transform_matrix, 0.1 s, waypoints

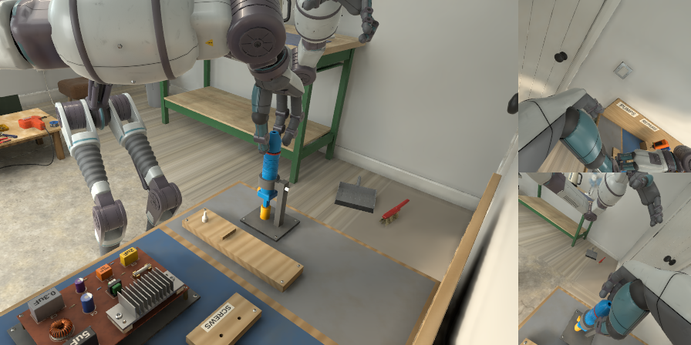R 761 50 196, 0 0 -100, -23 97 0, 40, tips 21 28 153, 33 88 155, 9 88 154. L 667 301 401, 36 -84 -40, -83 -48 27, 119, tips 21 14 152, 30 -130 154, 6 -130 154. Camera 1217 -395 488, -64 58 -50, 64 77 8
right matrix: -0.973 -0.232 -0.002 0.761 -0.232 0.973 0.001 0.050 0.002 0.002 -1.000 0.196; gripper: 0.040; thumb: 0.021 0.028 0.153; index: 0.033 0.088 0.155; middle: 0.009 0.088 0.154
left matrix: 0.422 -0.834 0.356 0.667 -0.240 -0.482 -0.843 0.301 0.874 0.270 -0.403 0.401; gripper: 0.119; thumb: 0.021 0.014 0.152; index: 0.030 -0.130 0.154; middle: 0.006 -0.130 0.154

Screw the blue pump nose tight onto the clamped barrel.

right matrix: -0.975 -0.223 0.003 0.761 -0.223 0.975 0.003 0.050 -0.004 0.002 -1.000 0.196; gripper: 0.039; thumb: 0.021 0.029 0.153; index: 0.033 0.087 0.155
